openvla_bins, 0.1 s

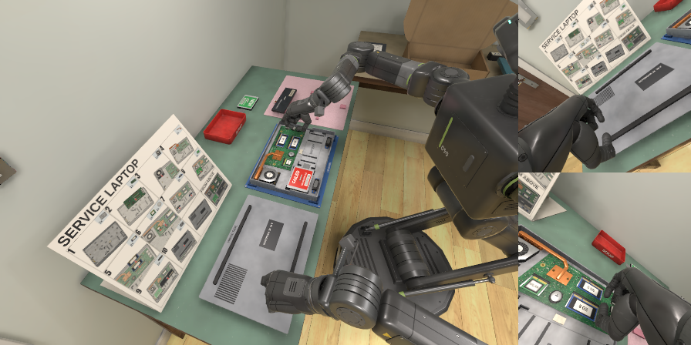R 131 -159 963, -1 63 77, -92 -32 25, 3, tips 17 33 105, 19 58 106, 6 43 73, -10 40 65, -21 39 59. L 56 278 587, -2 64 77, 94 28 -21, 11, tips 17 -28 106, 18 -66 108, 7 -43 74, -10 -40 66, -22 -39 59. Base. Camera 697, -3 -65 -76

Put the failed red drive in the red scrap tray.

129 142 116 128 128 129 14 128 128 128 128 128 128 128 128 128 128 128 128 128 128 128 128 128 128 128 128 128 30 128 128 128 128 128 128 128 128 128 128 128 128 128 128 128 128 128 128
